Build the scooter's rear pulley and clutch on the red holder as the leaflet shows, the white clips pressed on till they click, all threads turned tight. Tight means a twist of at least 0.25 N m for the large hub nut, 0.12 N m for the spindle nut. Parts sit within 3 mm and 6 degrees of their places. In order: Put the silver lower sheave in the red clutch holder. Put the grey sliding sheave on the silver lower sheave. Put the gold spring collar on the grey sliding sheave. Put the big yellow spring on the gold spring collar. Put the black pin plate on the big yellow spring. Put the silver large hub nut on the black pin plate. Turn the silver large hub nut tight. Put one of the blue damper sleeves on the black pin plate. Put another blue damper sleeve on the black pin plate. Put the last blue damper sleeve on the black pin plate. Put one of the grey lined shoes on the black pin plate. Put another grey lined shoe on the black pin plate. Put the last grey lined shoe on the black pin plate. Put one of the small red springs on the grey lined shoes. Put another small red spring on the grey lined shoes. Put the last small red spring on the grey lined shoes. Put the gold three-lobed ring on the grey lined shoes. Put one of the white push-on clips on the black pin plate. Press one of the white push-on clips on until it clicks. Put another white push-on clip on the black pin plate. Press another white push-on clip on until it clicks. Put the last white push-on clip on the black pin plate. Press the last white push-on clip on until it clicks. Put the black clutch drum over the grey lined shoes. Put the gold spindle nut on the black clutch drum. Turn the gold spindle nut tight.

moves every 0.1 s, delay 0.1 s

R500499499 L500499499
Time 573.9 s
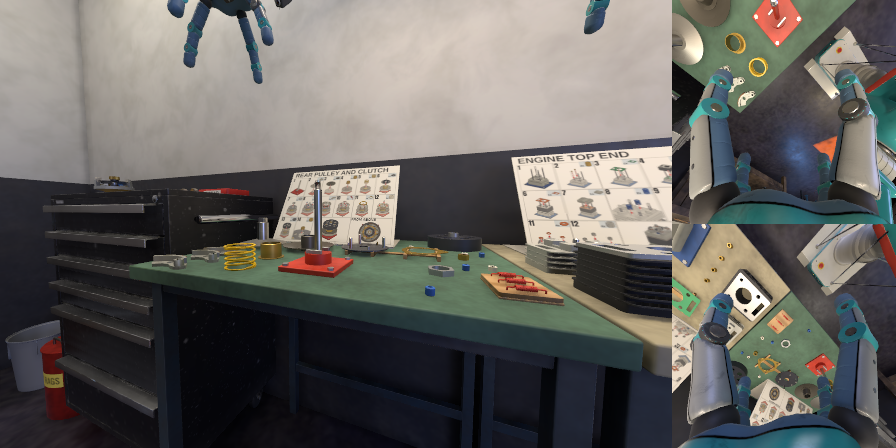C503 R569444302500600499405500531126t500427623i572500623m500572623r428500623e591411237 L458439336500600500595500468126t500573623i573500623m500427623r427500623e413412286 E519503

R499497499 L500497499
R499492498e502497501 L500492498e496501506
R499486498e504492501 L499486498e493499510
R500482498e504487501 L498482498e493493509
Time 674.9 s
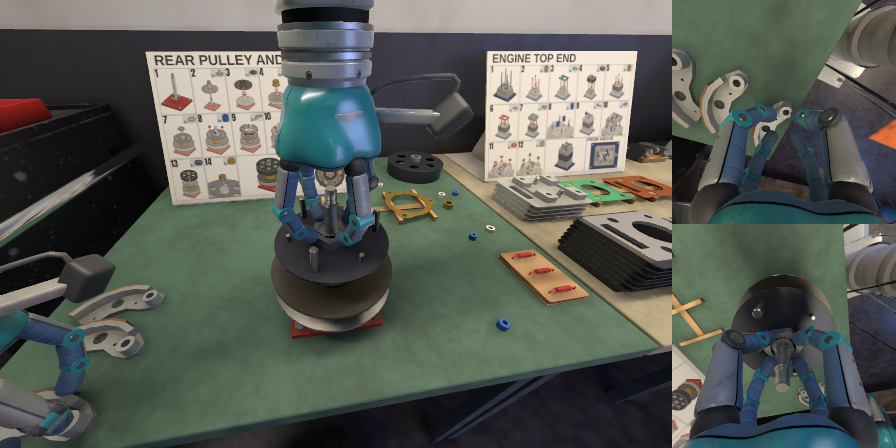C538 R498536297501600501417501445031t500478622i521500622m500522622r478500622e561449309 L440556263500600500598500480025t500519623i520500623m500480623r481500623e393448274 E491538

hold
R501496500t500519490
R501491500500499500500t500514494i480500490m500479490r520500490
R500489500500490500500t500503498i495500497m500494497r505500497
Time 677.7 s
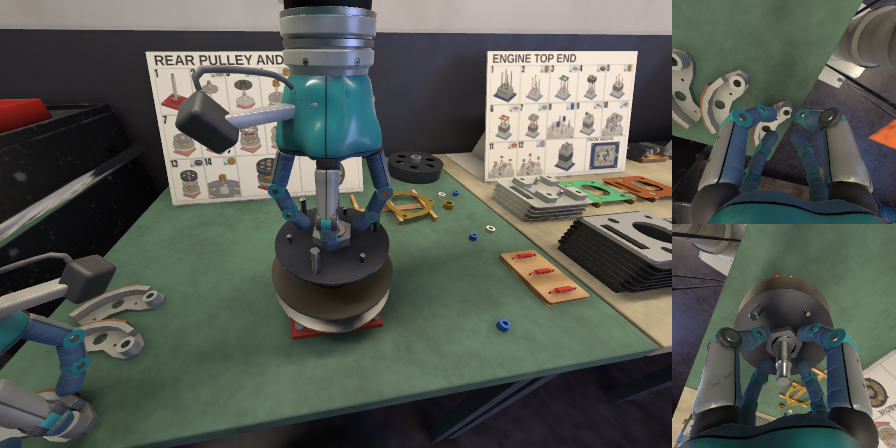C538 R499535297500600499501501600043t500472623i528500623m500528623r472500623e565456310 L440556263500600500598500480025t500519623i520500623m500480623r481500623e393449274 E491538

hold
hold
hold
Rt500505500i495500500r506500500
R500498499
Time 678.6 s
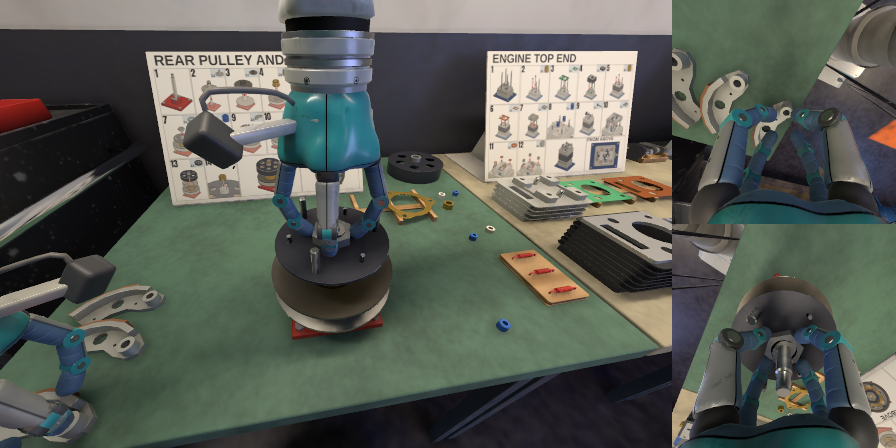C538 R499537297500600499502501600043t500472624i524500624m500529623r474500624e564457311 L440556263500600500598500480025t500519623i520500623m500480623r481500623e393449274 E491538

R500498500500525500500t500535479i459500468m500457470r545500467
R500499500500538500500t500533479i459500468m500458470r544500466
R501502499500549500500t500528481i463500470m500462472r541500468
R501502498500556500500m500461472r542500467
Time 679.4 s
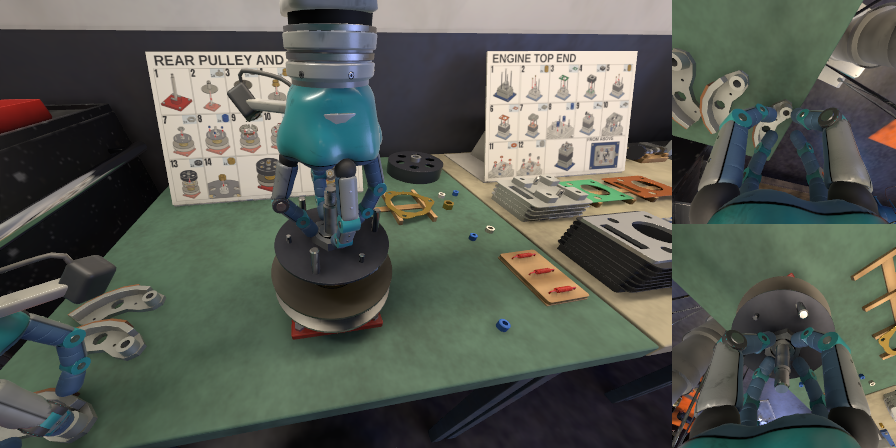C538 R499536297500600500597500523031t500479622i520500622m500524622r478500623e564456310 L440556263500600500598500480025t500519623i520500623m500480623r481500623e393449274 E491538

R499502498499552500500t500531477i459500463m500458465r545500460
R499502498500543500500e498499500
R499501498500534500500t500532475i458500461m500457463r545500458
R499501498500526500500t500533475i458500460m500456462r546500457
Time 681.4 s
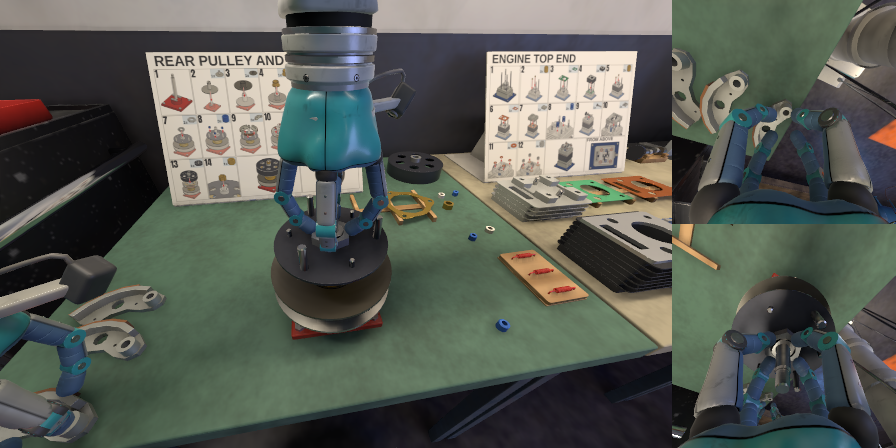C538 R499536297500600501493501400031t500479622i520500622m500524622r478500623e563455310 L440556263500600500598500480025t500519623i520500623m500480623r481500623e393449274 E491538

hold
hold
hold
hold
Rt500535472i456500455m500454457r547500452
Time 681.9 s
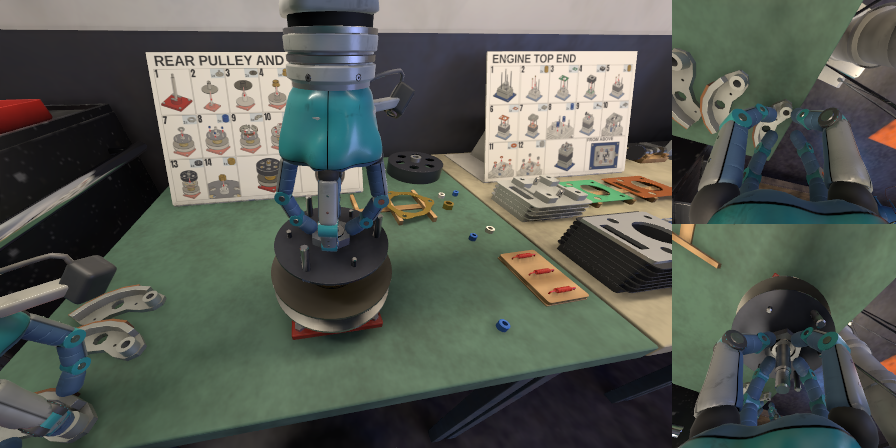C538 R499536297500600501496501400031t500479622i520500622m500524622r478500623e564455310 L440556263500600500598500480025t500519623i520500623m500480623r481500623e393449274 E491538

Rt500523486i469500477m500466478r535500475
Rt500503498i495500497m500491497r508500496
Rt500493501i509500501m500504501r494500500
Rt500491502i510500502m500505502r493500501
Rt500490502i512500502m500506502r492500501
Ri506500501m500506502r496500501
Rt500499500i505500501
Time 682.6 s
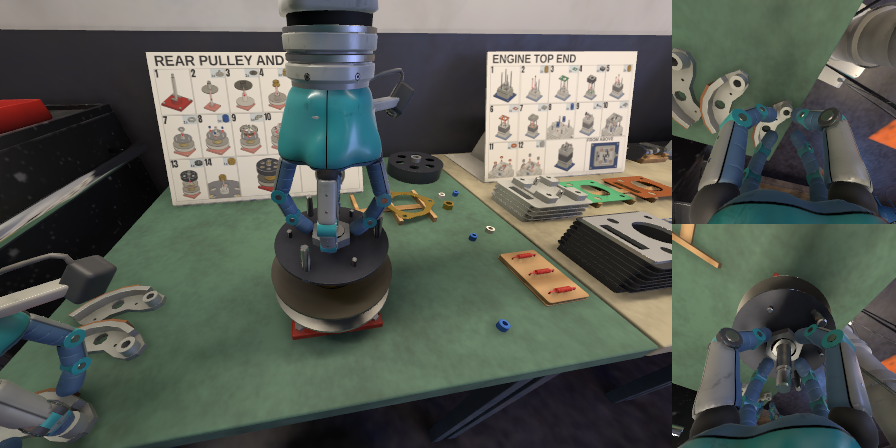C538 R499536297500600501496501400043t500471623i525500622m500527623r472500623e564455310 L440556263500600500598500480025t500519623i520500623m500480623r481500623e393449274 E491538

R501497499t500502500i505500501m500501500
R501492499m500499499
R501485499i505500501
R501478499
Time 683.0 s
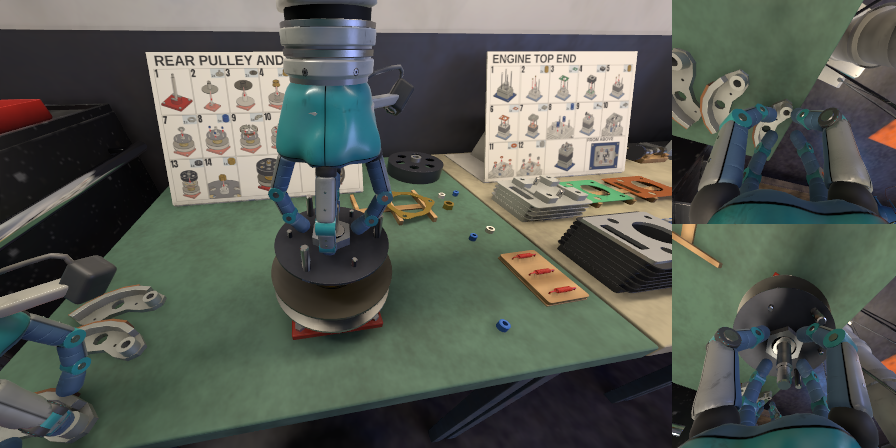C538 R499535297500600501496501400045t500471623i528500623m500530624r471500623e564454310 L440556263500600500598500480025t500519623i520500623m500480623r481500623e393449274 E491538

R501475499i499500500
R500475499
R500481499
R500490499
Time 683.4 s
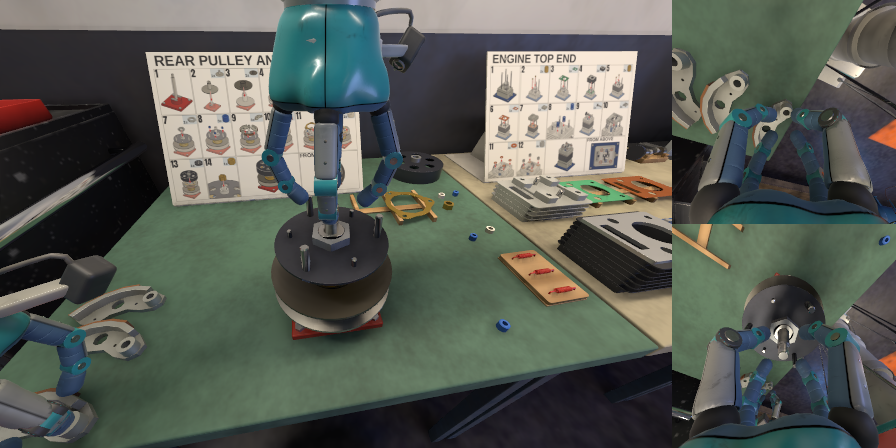C538 R499525297500600501496501400044t500471623i530500623m500529623r471500623e566448309 L440556263500600500598500480025t500519623i520500623m500480623r481500623e393449274 E491538

Ri499500500
hold
hold
R510497497500499500500t500508500i492500500m500493500r508500500
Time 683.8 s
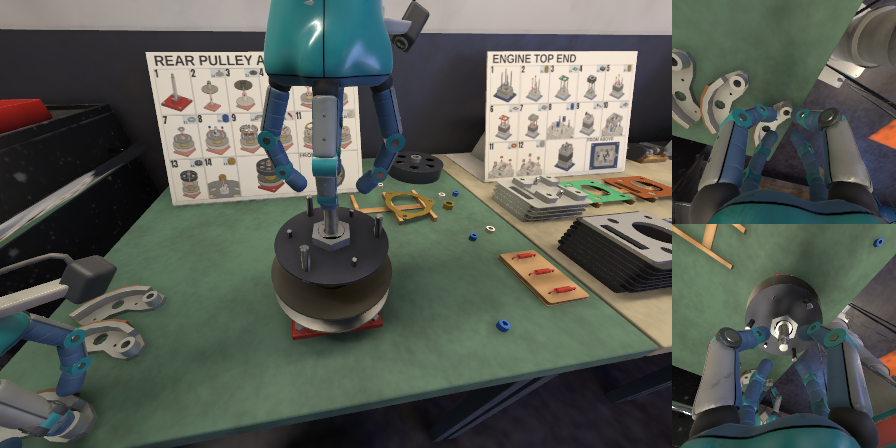C538 R499523297500600501496501400044t500471623i529500623m500529623r471500623e566447309 L440556263500600500598500480025t500519623i520500623m500480623r481500623e393449274 E491538

R522496494500498500500t500507498i493500498m500493498r507500498
R536501491500497500500t500519491i473500487m500474488r527500487
R545508489500496500500t500505500i495500500m500496500r505500500
R547519489500495500500t500500502
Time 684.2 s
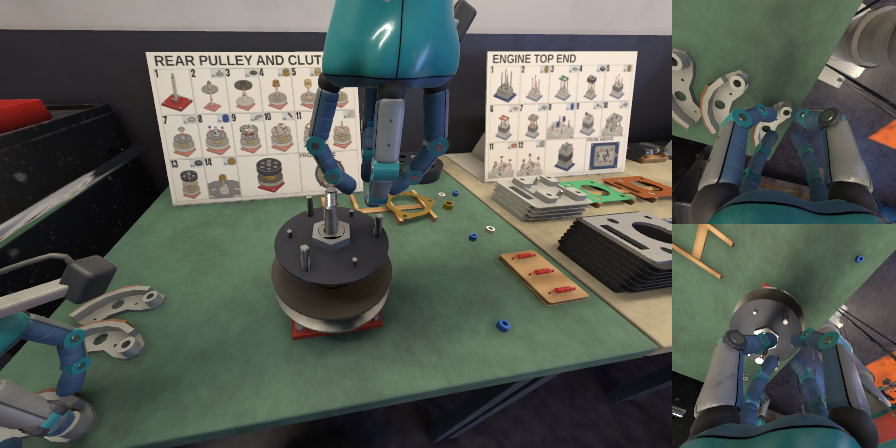C538 R510523294500600501500501400017t500484619i514500618m500514618r486500618e574446309 L440556263500600500598500480025t500519623i520500623m500480623r481500623e393449274 E491538

R544529489500494500500t500496505i507500506m500505506r494500506e535513496
R541534490499494500500t500511494i483500491m500483492r517500491
R539536490499494500500t500501501i500500501m500499501r500500501
R539537490500494500500t500498501
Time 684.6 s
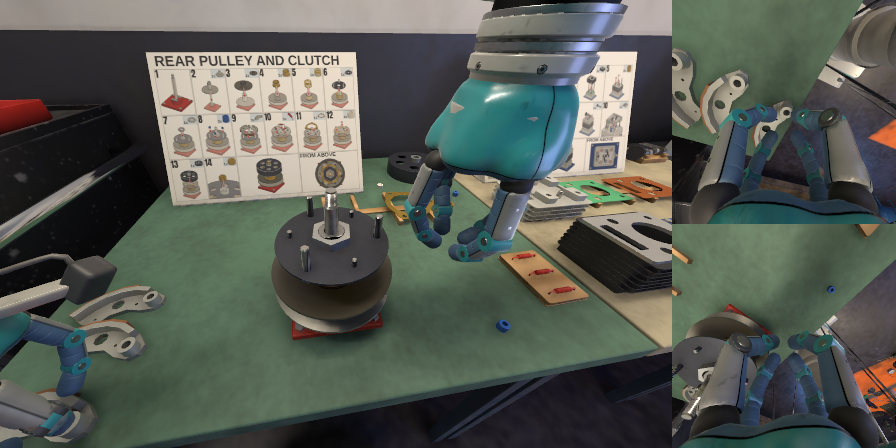C538 R529537290500600500508500400010t500487620i510500619m500511620r490500619e591452307 L440556263500600500598500480025t500519623i520500623m500480623r481500623e393449274 E491538

R538536491500494500500
R535533491500495499500t500497501i505500502r495500502e525518491
R530529492500496499500
R523522494
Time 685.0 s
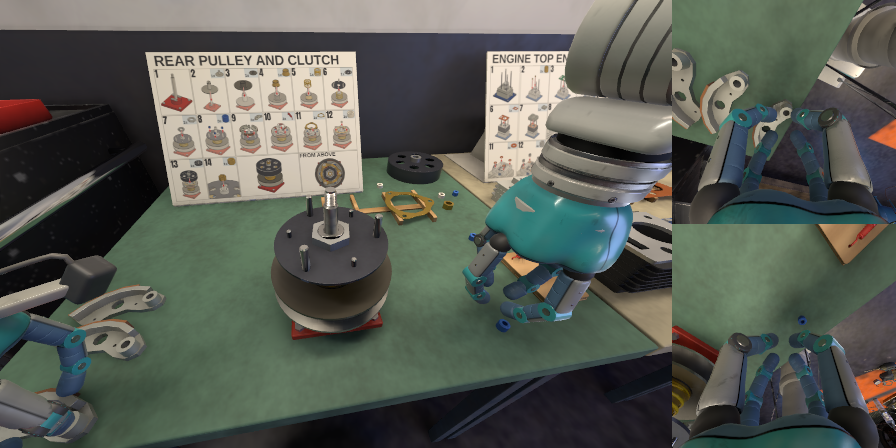C538 R545552286500600500517500401021t500482623i517500623m500517623r483500623e604461303 L440556263500600500598500480025t500519623i520500623m500480623r481500623e393449274 E491538

R516515496500499500500
R509507498500499500500
hold
hold
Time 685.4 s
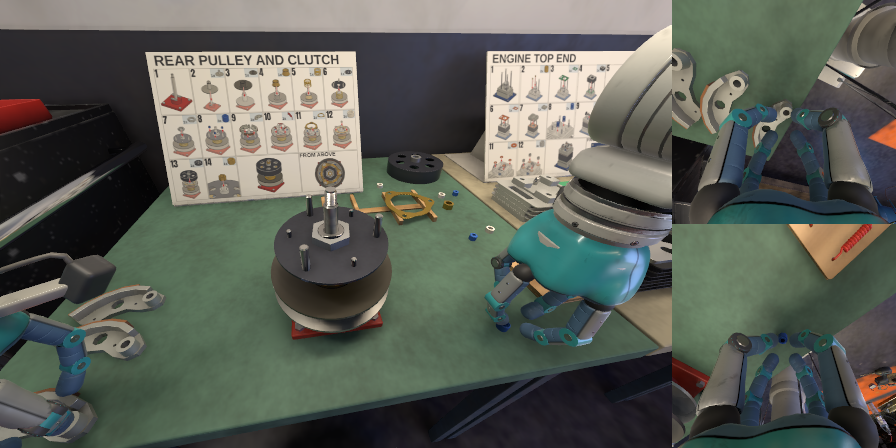C538 R551558285500600500519500402022t500482623i517500623m500517623r482500623e610466300 L440556263500600500598500480025t500519623i520500623m500480623r481500623e393449274 E491538

hold
R499507499
R498515499501500500500
R499515500
R500509500
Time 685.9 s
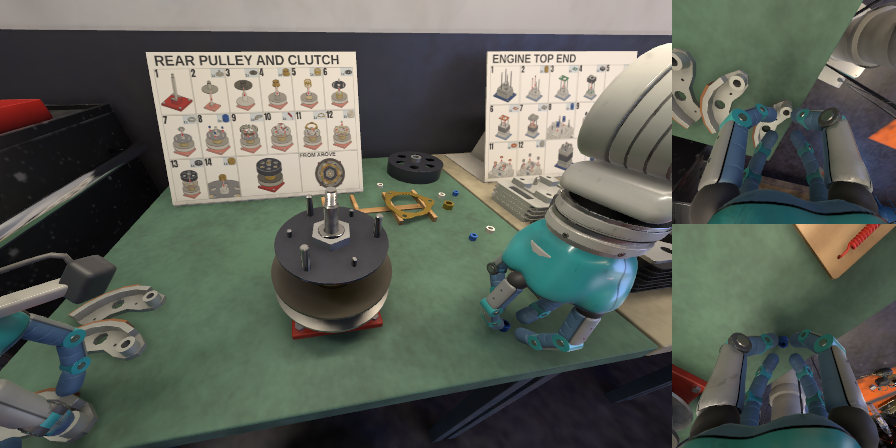C538 R550562285500600500519500402022t500482623i517500623m500517623r482500623e609469301 L440556263500600500598500480025t500519623i520500623m500480623r481500623e393449274 E491538

R500504499
hold
hold
Rt500505500i495500500m500495500r505500500
hold
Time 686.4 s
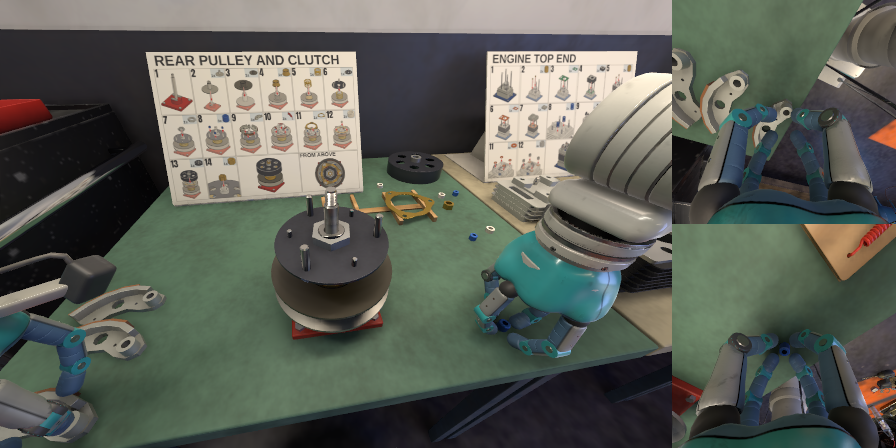C538 R550564286500600501519501402022t500482623i517500623m500517623r483500623e608471301 L440556263500600500598500480025t500519623i520500623m500480623r481500623e393449274 E491538

Rt500505500i495500500m500495500r505500500
Rt500505500i495500500m500495500r505500500
Rt500505500i495500500m500495500r505500500
Rt500505500i495500500m500495500r505500500
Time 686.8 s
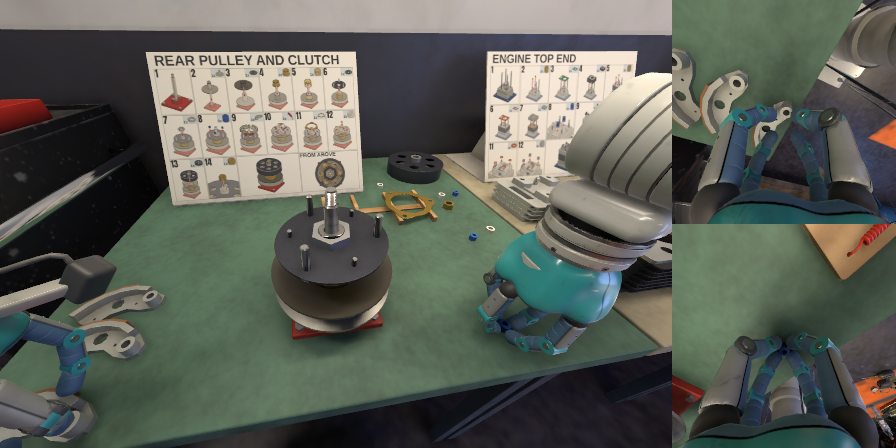C538 R550564285500600501519501402011t500488623i513500623m500513623r488500623e608471301 L440556263500600500598500480025t500519623i520500623m500480623r481500623e393449274 E491538

Rt500501499i498500499m500498499r502500499
Rt500505497i493500496m500493496r507500496
Rt500506496i491500494m500490494r509500494
Ri491500495m500491495
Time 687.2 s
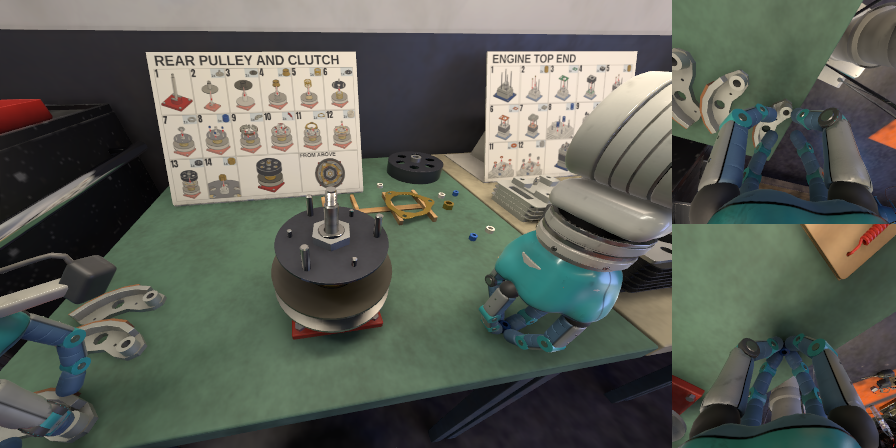C538 R550564285500600500519500402008t500489623i511500624m500511623r489500623e608471301 L440556263500600500598500480025t500519623i520500623m500480623r481500623e393449274 E491538

Ri492500496r508500496
hold
hold
R500494499
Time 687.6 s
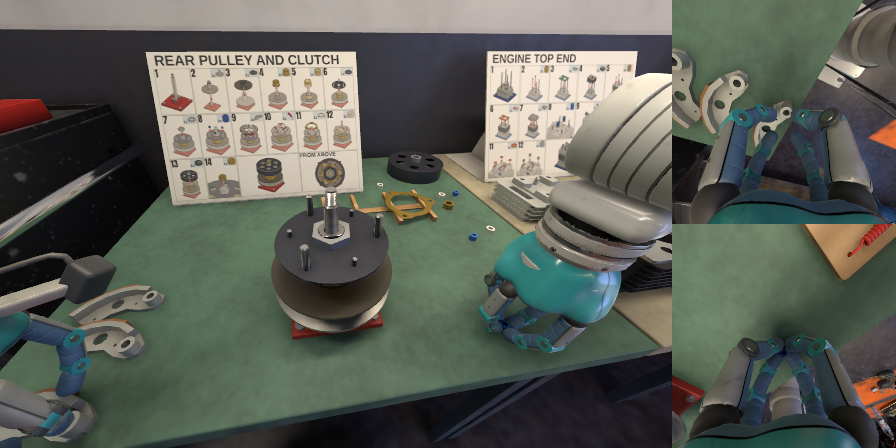C538 R550564285500600501519501402007t500490623i511500623m500511623r490500623e608471301 L440556263500600500598500480025t500519623i520500623m500480623r481500623e393449274 E491538

R500488500e499488501
R496478502
R490470504500499500500
R480466509
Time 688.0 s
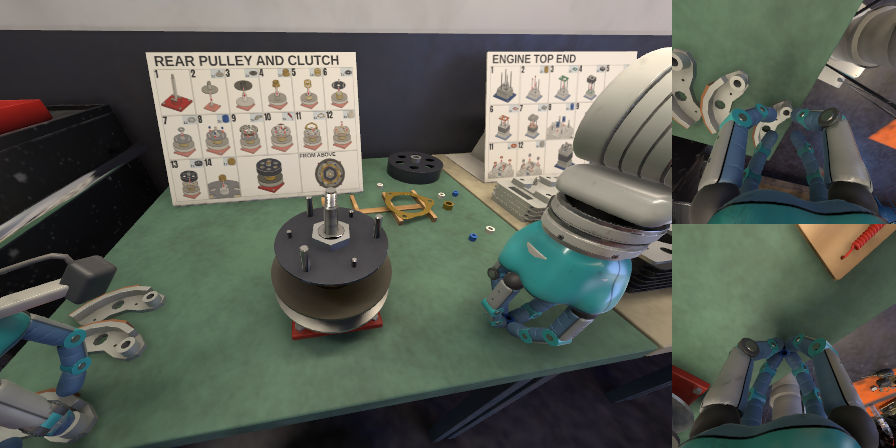C538 R550560286500600501519501402007t500490623i511500623m500511623r490500623e608467301 L440556263500600500598500480025t500519623i520500623m500480623r481500623e393449274 E491538

R470465514500499500500
R464465516500498500500
R462466517500498500500e470476510
R463468517500498500500
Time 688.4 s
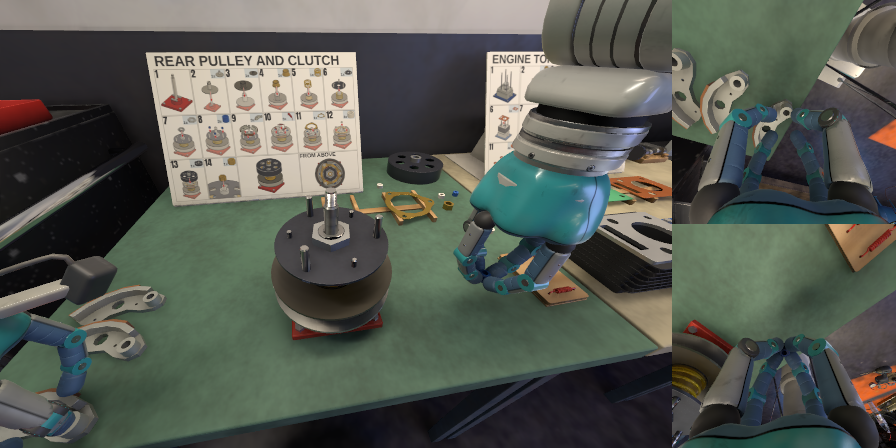C538 R538545291500600501521501402007t500490623i511500623m500511623r490500623e600457305 L440556263500600500598500480025t500519623i520500623m500480623r481500623e393449274 E491538

R461469518500498500500
R460472518500498500500
R459476519500498500500
R461483518
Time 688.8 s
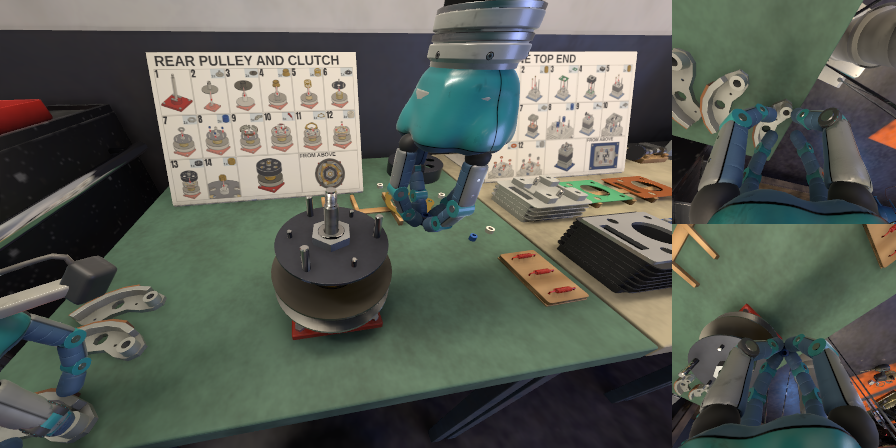C538 R521532299501600500524500403007t500490623i511500623m500511623r490500623e586450308 L440556263500600500598500480025t500519623i520500623m500480623r481500623e393449274 E491538

R466491516500499501500
R475502511
R484511507
R492515503
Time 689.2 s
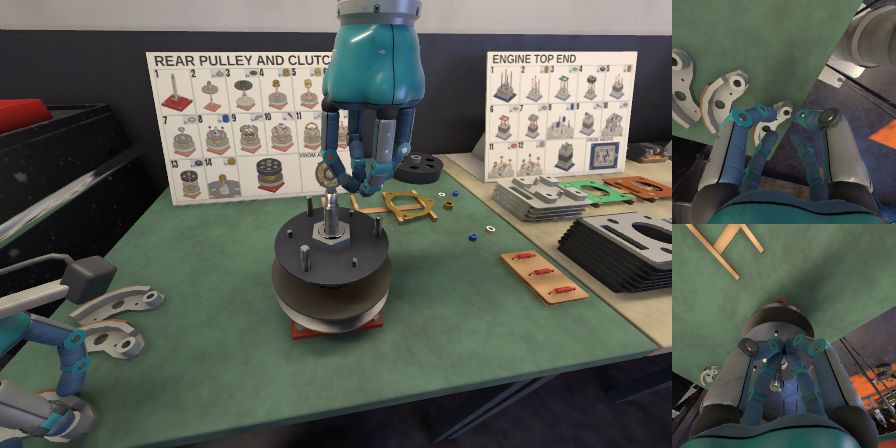C538 R506528306500600500525500403007t500490623i511500623m500511623r490500623e574450309 L440556263500600500598500480025t500519623i520500623m500480623r481500623e394449274 E491538

R498513500
R501507499
hold
hold
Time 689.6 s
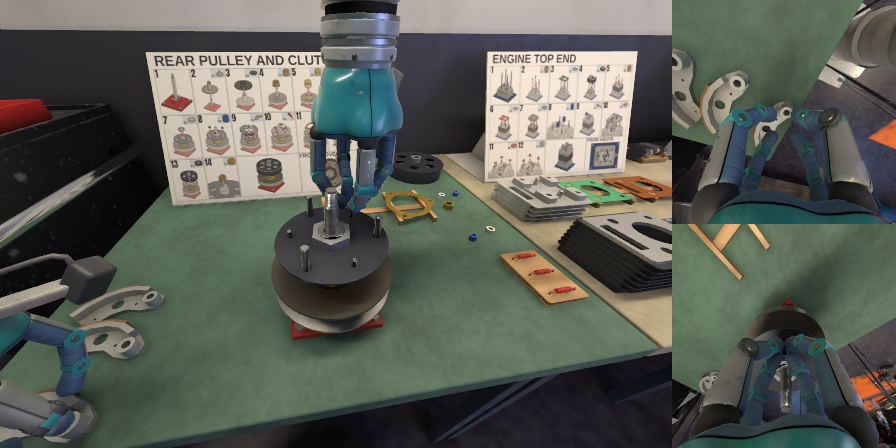C538 R504534307500600500525500403007t500490623i511500623m500511623r490500623e571454310 L440556263500600500598500480025t500519623i520500623m500480623r481500623e393449274 E491538

hold
R500499499
R501501499
R501502499
R501502499
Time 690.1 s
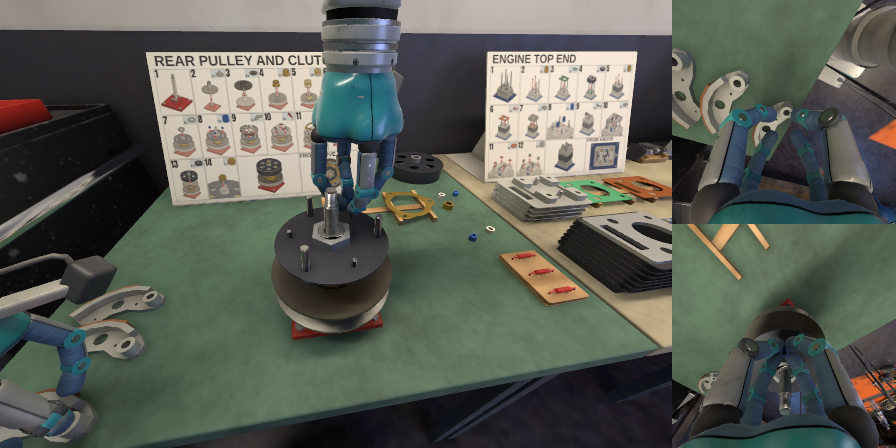C538 R504535307500600500525500403007t500490623i511500623m500511623r490500623e571454310 L440556263500600500598500480025t500519623i520500623m500480623r481500623e393449274 E491538

R500502499
R500503499
R500504499
R500504499
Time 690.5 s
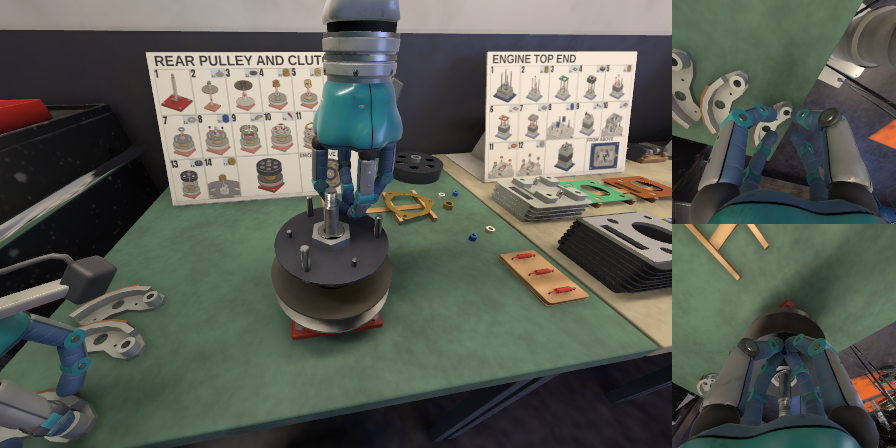C538 R504536307500600500525500403007t500490623i511500623m500511623r490500623e571455310 L440556263500600500598500480025t500519623i520500623m500480623r481500623e393449274 E491538

R500503500
R499500500
R498499501
R497499501
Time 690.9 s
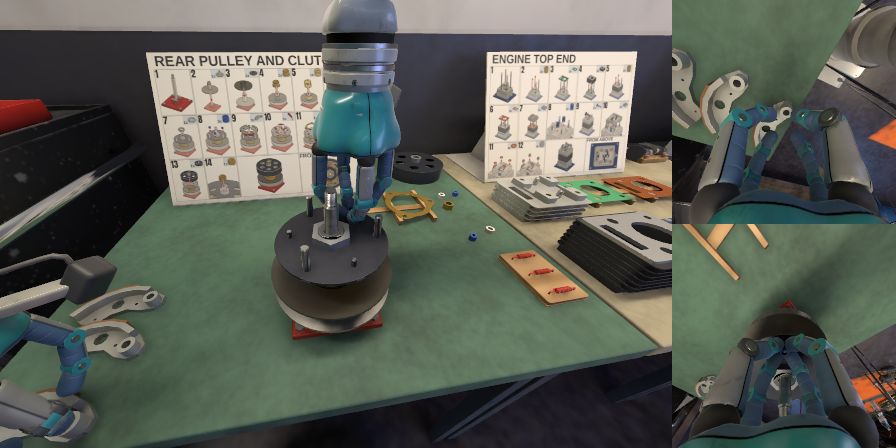C538 R504538307500600500525500403007t500490623i511500623m500511623r490500623e571456311 L440556263500600500598500480025t500519623i520500623m500480623r481500623e393449274 E491538

R497499501
hold
hold
R500499499
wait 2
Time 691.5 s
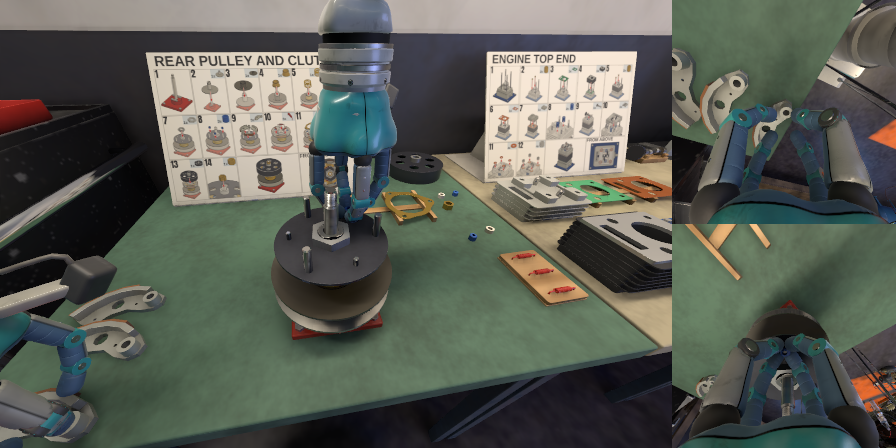C538 R504538307500600500525500403007t500490623i511500623m500511623r490500623e570456311 L440556263500600500598500480025t500519623i520500623m500480623r481500623e393449274 E491538

hold
Rt500505498i493500497m500493497r506500497
Rt500502499i497500499m500497499r503500499
Rt500499500i501500500m500501500r499500500
R500499500t500498500i502500500m500502500r498500500
Rt500497500i503500500m500503500r497500500
Rt500497500i503500500m500503500r497500500
Rt500497500i503500500m500503500r497500500
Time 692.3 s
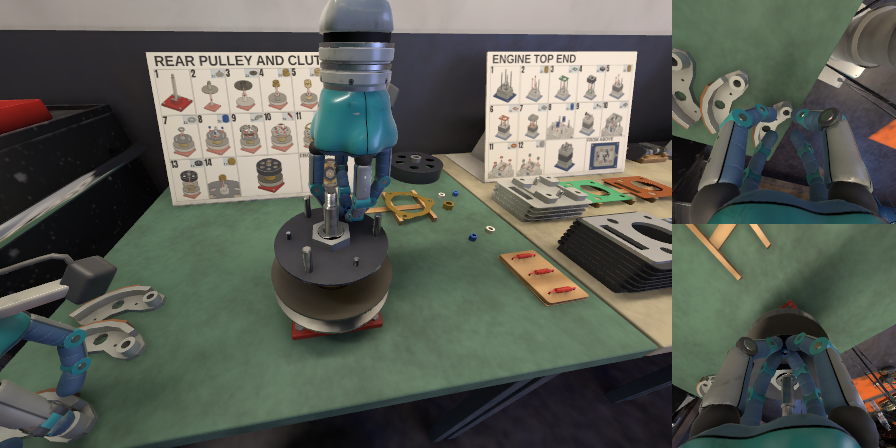C538 R504538307500600500525500403011t500488623i513500623m500513623r488500623e570456311 L440556263500600500598500480025t500519623i520500623m500480623r481500623e393449274 E491538

hold
hold
R500495499
R499489500
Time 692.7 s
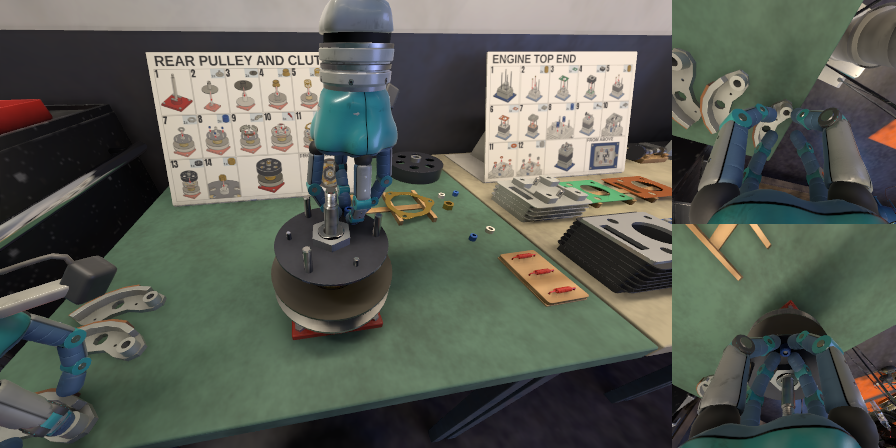C538 R504538307500600500525500403016t500485623i515500623m500515623r485500623e570456311 L440556263500600500598500480025t500519623i520500623m500480623r481500623e393449274 E491538

R500484500500499500500
R503481500500498500500t500499500r499500500
R513487503501496500500
R524496507500494500500
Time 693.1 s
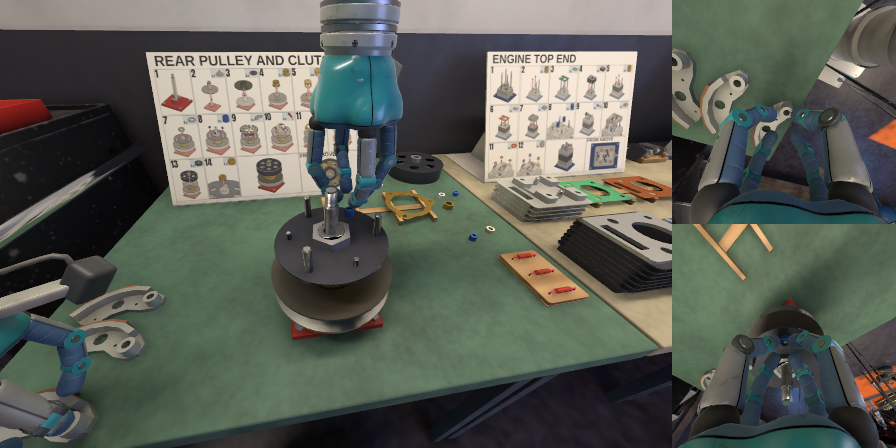C538 R504531308500600500528500404017t500485623i515500623m500516623r485500623e571453310 L440556263500600500598500480025t500519623i520500623m500480623r481500623e394449274 E491538

R535508510500490500500
R542517513500486500500
R545522514500483500500
R545523514500482500500
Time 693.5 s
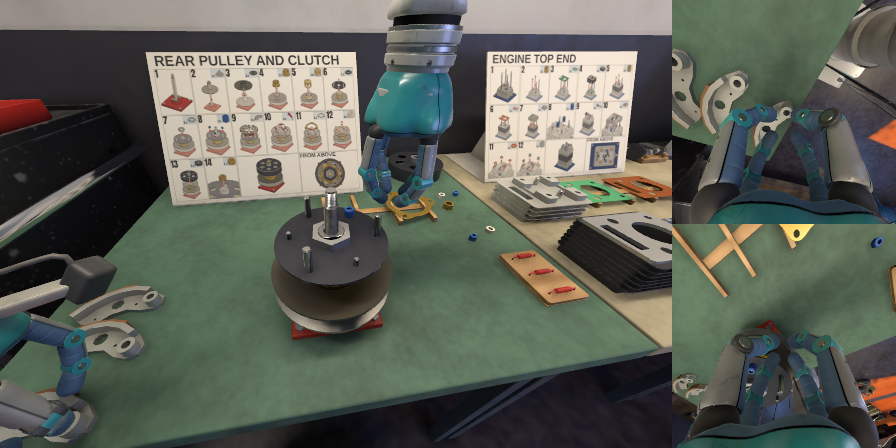C538 R520536313500600500544500410018t500484623i515500623m500516623r484500623e585454309 L440556263500600500598500480025t500519623i520500623m500480623r481500623e393449274 E491538

R546523514501481499500e534508490
R546523514501480499500e531507489
R546523514500481500500e529508488
R546523514500482500500
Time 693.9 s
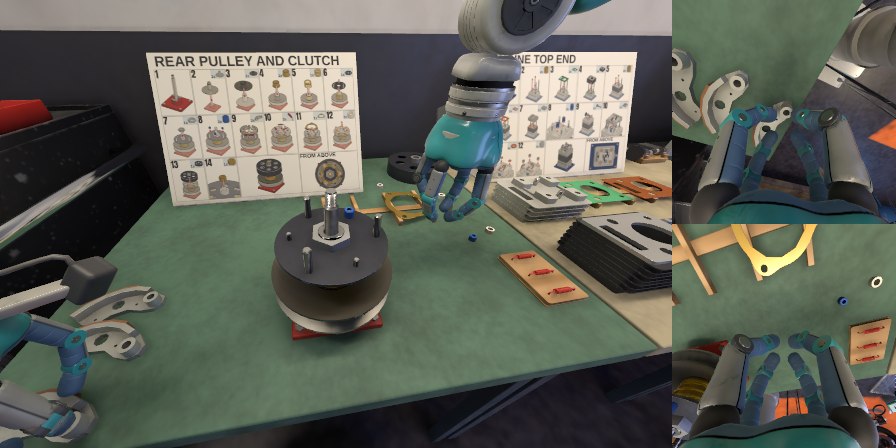C538 R540547320500600500567500426018t500484623i515500623m500516623r484500623e600459305 L440556263500600500598500480025t500519623i520500623m500480623r481500623e393449274 E491538

R542520512501485500500
R537518511501488500500
R528514509500492500500
R520509506500495500500
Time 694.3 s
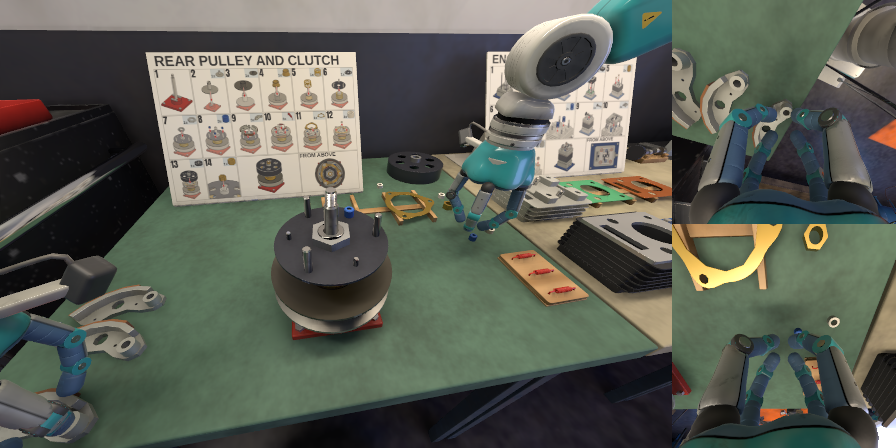C538 R557556325500600500581500441018t500484623i515500623m500516623r484500623e611462299 L440556263500600500598500480025t500519623i520500623m500480623r481500623e393449274 E491538

R511504503
R504501500500499499500
hold
hold
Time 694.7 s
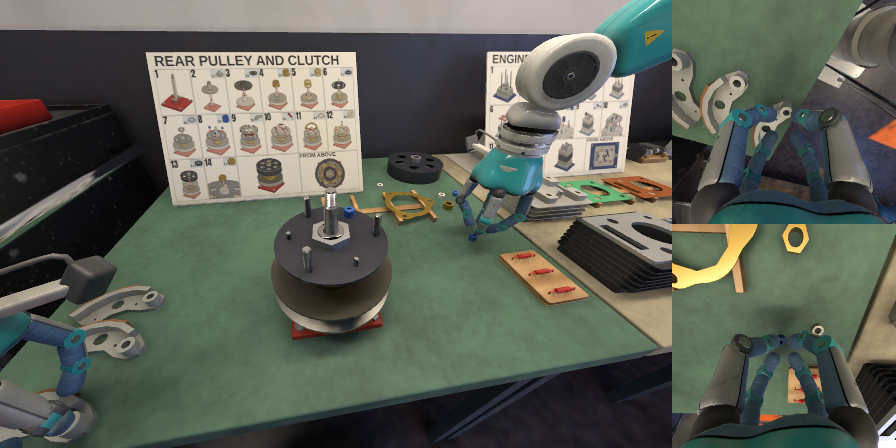C538 R561558327500600500583500444018t500484623i515500623m500516623r484500623e613464298 L440556263500600500598500480025t500519623i520500623m500480623r481500623e393449274 E491538

R500498499
hold
hold
R500498499
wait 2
R499504498t500498500i502500500m500502500r498500500
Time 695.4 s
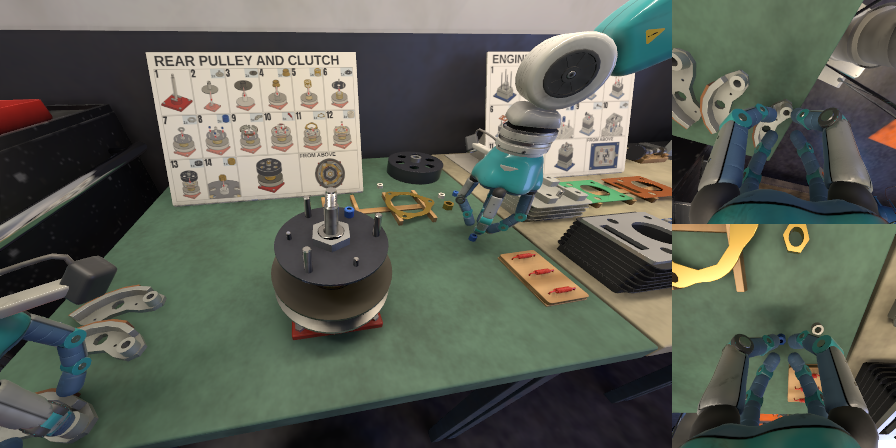C538 R561558326501600500583500444018t500484623i515500623m500516623r484500623e613463298 L440556263500600500598500480025t500519623i520500623m500480623r481500623e393449274 E491538

R497510497500501501500
R497512498
R499509499
R500507499
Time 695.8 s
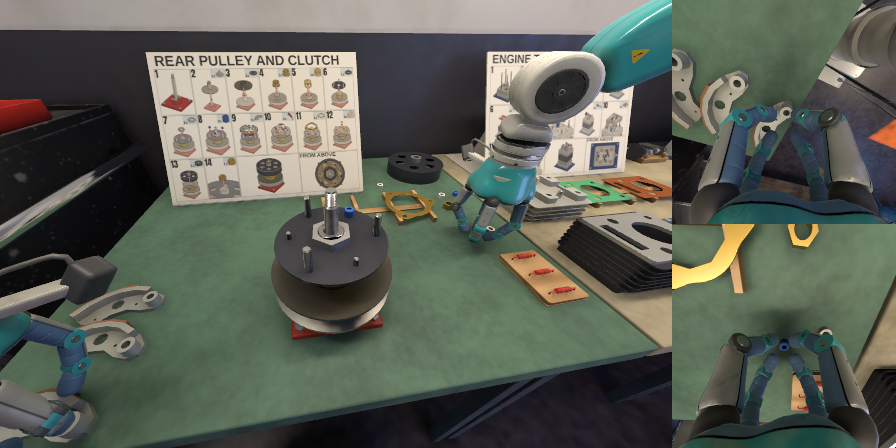C538 R560562326500600500583500444021t500482623i517500623m500517623r483500623e612466299 L440556263500600500598500480025t500519623i520500623m500480623r481500623e393449274 E491538

R500505499
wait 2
Rt500504500i496500500m500496500r504500500
Rt500505500i495500500m500495500r505500500
Rt500505500
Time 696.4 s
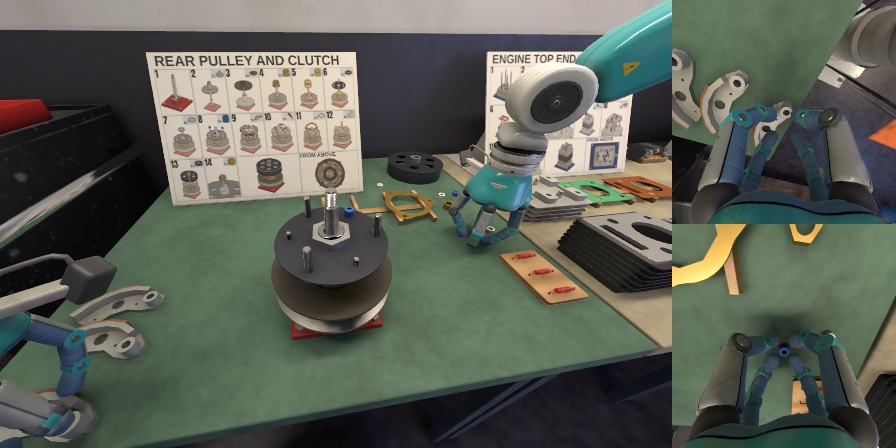C538 R560564326500600500583500444021t500483623i517500623m500517623r483500623e612468299 L440556263500600500598500480025t500519623i520500623m500480623r481500623e393449274 E491538

Rt500505500i495500500m500495500r505500500
Rt500505500i495500500m500495500r505500500
Rt500505500i495500500m500495500r505500500
Rt500501500i499500500m500499500r502500500
